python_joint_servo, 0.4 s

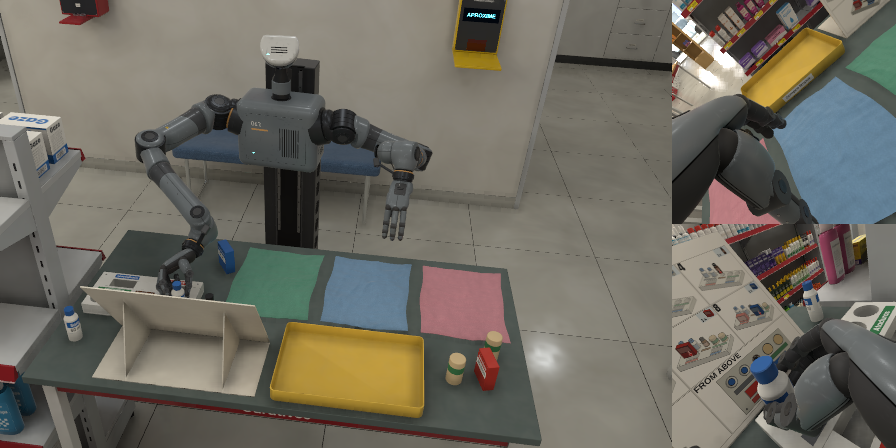R joints 74 47 -82 86 -164 63 -16, 742 -119 80, 75 40 -53, 48 -88 2, 30, tips 17 22 124, 25 68 125, 6 67 124, -14 43 56. L joints -26 62 42 136 70 -82 19, 416 442 195, 0 0 -100, -100 0 0, 96, tips 17 13 122, 29 -106 123, 6 -107 125, -18 -107 121. Torso joints 591. Base. Camera 1967 520 1200, -83 -13 -55, -19 98 4
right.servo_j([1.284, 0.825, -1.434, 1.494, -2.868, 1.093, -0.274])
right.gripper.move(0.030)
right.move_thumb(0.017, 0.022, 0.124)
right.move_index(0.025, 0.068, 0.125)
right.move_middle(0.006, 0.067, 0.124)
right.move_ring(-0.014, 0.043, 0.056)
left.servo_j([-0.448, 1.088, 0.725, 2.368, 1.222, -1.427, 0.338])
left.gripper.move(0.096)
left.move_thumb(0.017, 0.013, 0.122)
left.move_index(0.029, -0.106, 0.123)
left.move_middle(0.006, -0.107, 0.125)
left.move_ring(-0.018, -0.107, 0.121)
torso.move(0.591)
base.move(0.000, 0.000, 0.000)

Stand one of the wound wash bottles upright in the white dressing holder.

right.servo_j([1.305, 0.809, -1.486, 1.476, -2.868, 1.082, -0.230])
right.gripper.move(0.015)
right.move_thumb(0.018, 0.033, 0.122)
right.move_index(0.024, 0.062, 0.123)
right.move_middle(0.006, 0.064, 0.123)
left.servo_j([-0.449, 1.087, 0.725, 2.369, 1.221, -1.426, 0.337])
